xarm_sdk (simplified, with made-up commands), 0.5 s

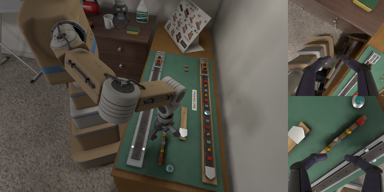R 316 -500 58, 0 1 -100, -95 -30 0, 41, tips 0 -29 131, 0 28 131. L 308 235 213, 0 0 -100, 100 1 0, 25, tips 0 21 146, 0 -20 147. Base. Camera 102 -813 757, 23 61 -76, 95 -31 4
right.set_servo_cartesian([316.1, -499.6, 58.0, -179.8, 0.5, -72.7])
right.set_gripper_position(275)
right.move_thumb(0.0, -29.2, 130.5)
right.move_index(0.0, 28.2, 130.5)
left.set_servo_cartesian([308.1, 234.9, 212.9, -180.0, 0.0, 90.4])
left.set_gripper_position(169)
left.move_thumb(0.0, 21.2, 146.3)
left.move_index(0.0, -20.5, 146.7)
base.move(0.0, 0.0, 0.0)

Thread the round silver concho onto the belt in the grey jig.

right.set_servo_cartesian([308.1, -616.0, 51.9, -179.9, -0.2, -38.3])
right.move_thumb(0.0, -28.5, 130.4)
right.move_index(0.0, 28.3, 130.4)
left.set_servo_cartesian([308.0, 234.6, 213.2, -180.0, -0.1, 90.4])
left.set_gripper_position(168)
left.move_thumb(0.0, 21.3, 146.3)
left.move_index(0.0, -20.4, 147.0)
